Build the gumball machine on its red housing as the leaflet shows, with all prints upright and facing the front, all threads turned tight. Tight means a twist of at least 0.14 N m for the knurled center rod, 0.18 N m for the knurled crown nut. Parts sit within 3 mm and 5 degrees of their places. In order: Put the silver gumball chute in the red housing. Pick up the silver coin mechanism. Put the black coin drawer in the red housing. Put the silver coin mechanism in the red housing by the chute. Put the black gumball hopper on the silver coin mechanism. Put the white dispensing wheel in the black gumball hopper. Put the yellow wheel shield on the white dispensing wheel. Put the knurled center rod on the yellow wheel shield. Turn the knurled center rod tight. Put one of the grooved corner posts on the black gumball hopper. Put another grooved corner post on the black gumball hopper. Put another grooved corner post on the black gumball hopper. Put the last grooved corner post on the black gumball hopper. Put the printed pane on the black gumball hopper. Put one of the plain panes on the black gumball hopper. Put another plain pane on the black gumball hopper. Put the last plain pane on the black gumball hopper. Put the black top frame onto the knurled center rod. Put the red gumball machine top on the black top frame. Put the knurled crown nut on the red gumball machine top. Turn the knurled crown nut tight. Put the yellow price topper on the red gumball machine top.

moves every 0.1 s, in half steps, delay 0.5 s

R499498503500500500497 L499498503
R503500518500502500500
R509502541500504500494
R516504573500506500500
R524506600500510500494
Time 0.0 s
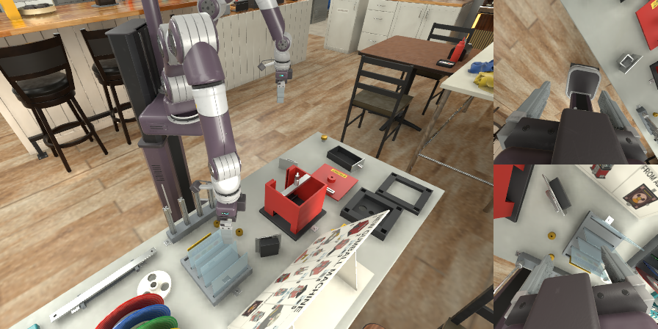C539 R481651368500600500491500400094e469531395 L532627527499600500491500400094e495512535

R529508617500512500500
R528508622500512500493
R531510623501512497500
R533510622501512497494e538506580 Le502500499
R536510621502512499500e527512597 Le504500499
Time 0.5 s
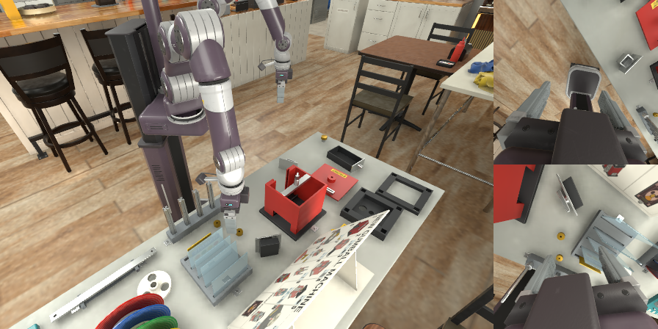C539 R485652381500600500486500401079e473529401 L532627527499600500491500400094e495512535

R540508620501512502492e513514608 Le504500499
R546508617501512502500e514514606 Le504498499
R551508615500512500492
R557510613501512497500
R563512611504512499492
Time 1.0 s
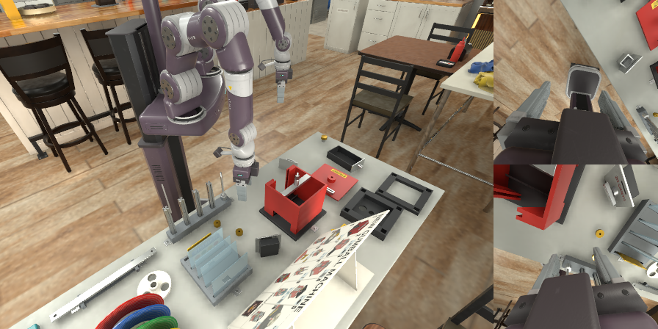C539 R493656412500600500475500403066e485529419 L532627527499600500491500400094e495512534

R569512606504512499500
R578510601504512499491
R586508594502510499500
R591508590502510499494
R587512579503510497500
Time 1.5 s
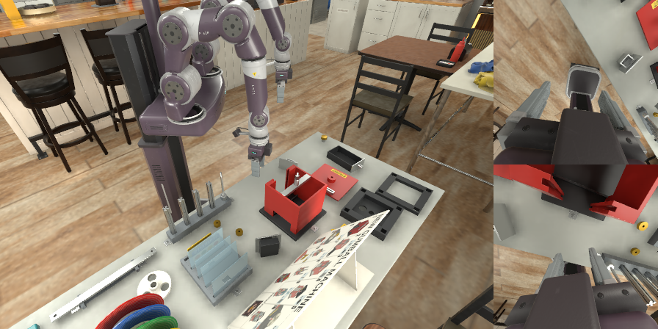C539 R508658441499600499464499407042e492533444 L532627527499600500491500400094e495511534

R576518568503510497500
R552526547
R529534526502504499500
R512530510
hold
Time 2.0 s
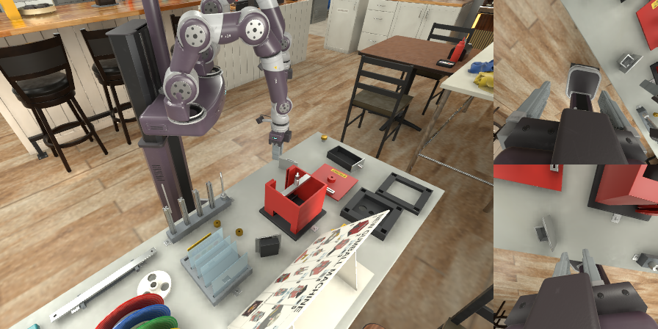C539 R529661464499600499455499411027e501541460 L532627527499600500491500400094e495511534

R500502500
hold
hold
hold
hold
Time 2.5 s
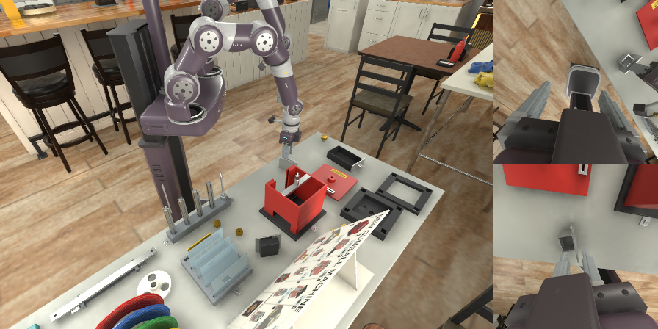C539 R537668471499600499452499412027e506549464 L532627527499600500491500400094e495511534

hold
hold
R497498499
R496498500
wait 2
R499500498
R501514497
R503530497501500497500
R501536497
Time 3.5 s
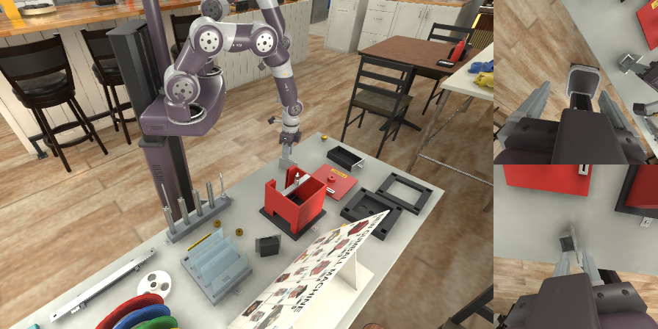C539 R537668471500600500452500412027e506549464 L532627527499600500491500400094e495511534

R499530498
R500516500
hold
hold
R497498499500500500473
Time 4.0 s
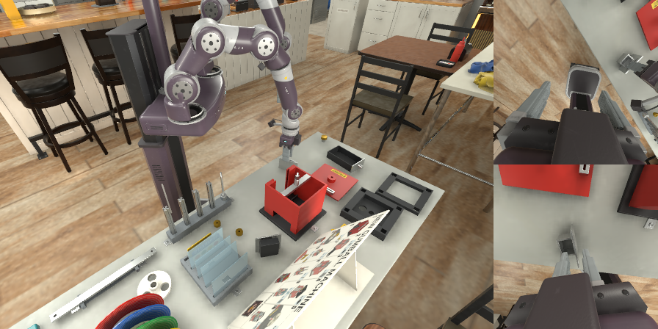C539 R537674471500600500452500412027e508553464 L532627527499600500491500400094e495511534

hold
hold
hold
hold
hold
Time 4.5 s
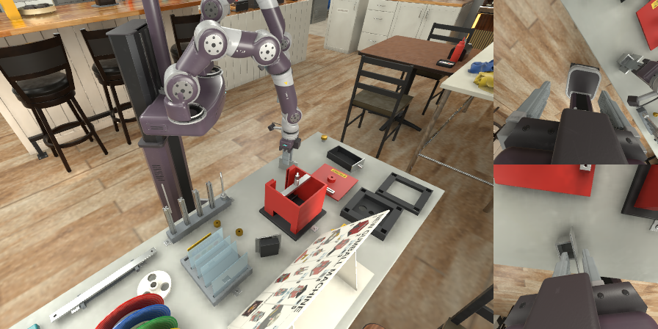C539 R538676471500600500452500412012e508555464 L532627527499600500491500400094e495511534

R497472499
R497444499
R499412498500498500500
R497392491500494500500
R491386469498480501500
R483396449498462501500
R477418427498448501500
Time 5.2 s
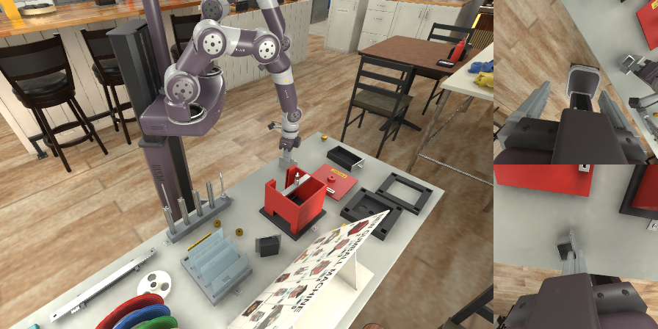C539 R537671470501600500452501412004e507551464 L532627527499600500491500400094e495511534

R474436414499440503500
R472448408499436503500
R472452408498434501500
R472452408498434501500
R472452408498434501500
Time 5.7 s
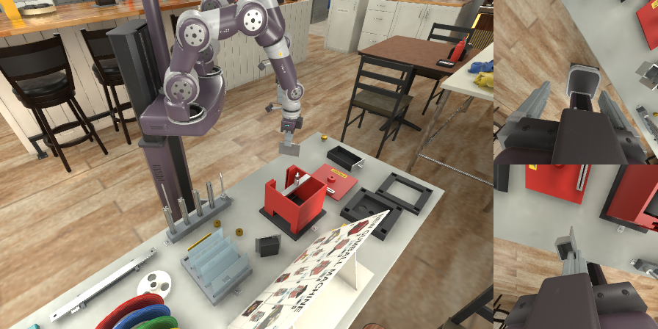C539 R535647463501600500470500405004e498533459 L532627527499600500491500400094e495511534

R473452410498434501500
R475460415498438501500
R477486432498452501500
R484514451498466501500
R492532473500480500500 L498500501
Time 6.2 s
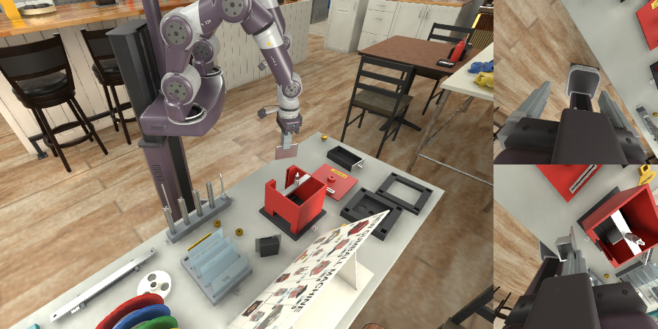C539 R528633437500600500533500406004e486520443 L532627527499600500491500400094e495511534

R497536491
R497524499
hold
hold
hold
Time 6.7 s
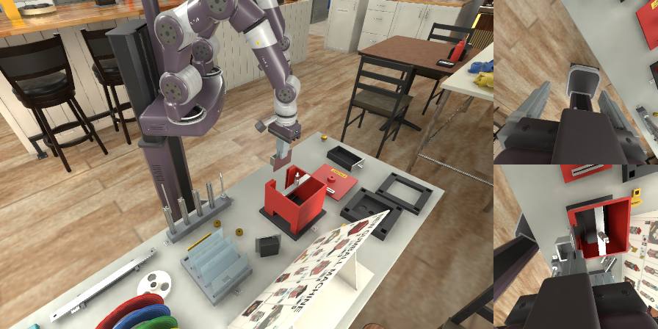C539 R523632422500600500566501425004e484519436 L532627527499600500491500400094e495511534

hold
hold
hold
hold
hold
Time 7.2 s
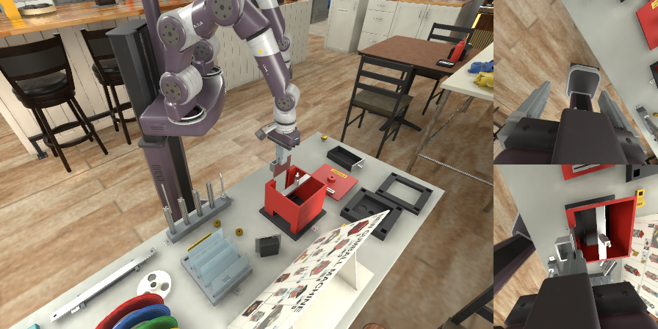C539 R523636421500600500566500425004e486521435 L532627527499600500491500400094e495511534

R497498503
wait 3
R498506501499500498500
R498516501
R498518501
R498516501
hold
hold
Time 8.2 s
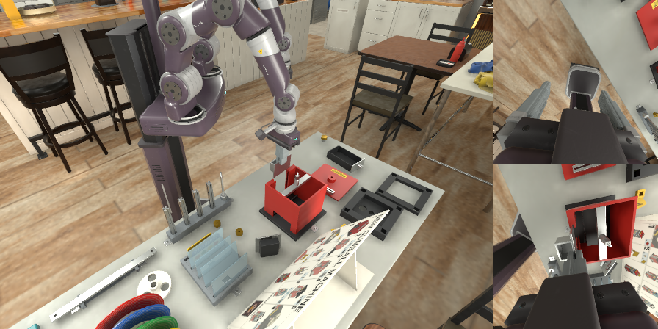C539 R523636422500600500566500425004e486521435 L532627527499600500491500400094e495511534

hold
hold
R498518501
R498538501
R498550501
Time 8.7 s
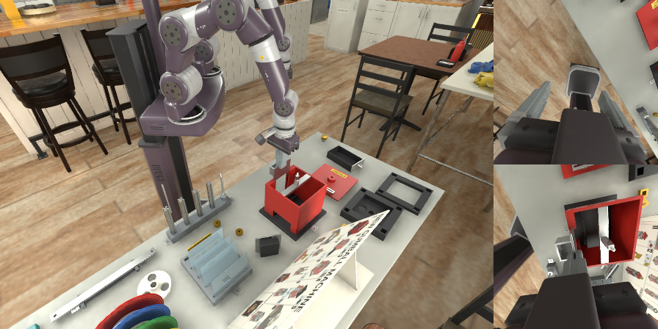C539 R523640421501600500566500425004e488524434 L532627527499600500491500400094e495511534

R498550501
R498552501
R496552501
R496552501
R498550501
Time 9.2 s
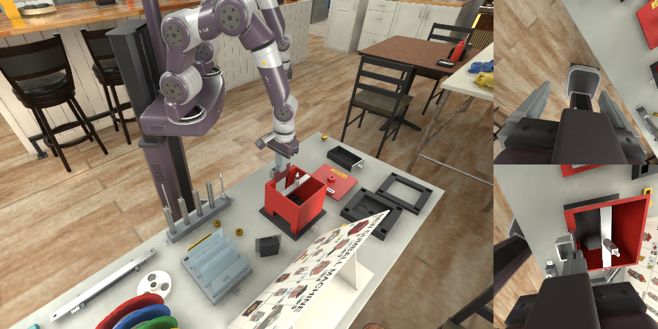C539 R523647421500600500566500425004e491528433 L532627527499600500491500400094e495511534

R496550501
R498548501
R498538501
R499528503
R497520503
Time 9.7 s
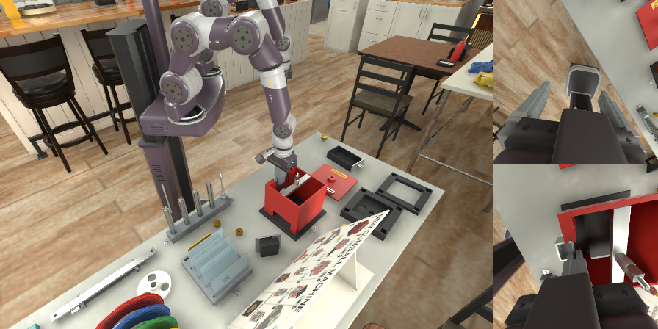C539 R523660421500600500566500425004e497537431 L532627527499600500491500400094e495511534

R498516501
hold
R498500501
hold
hold
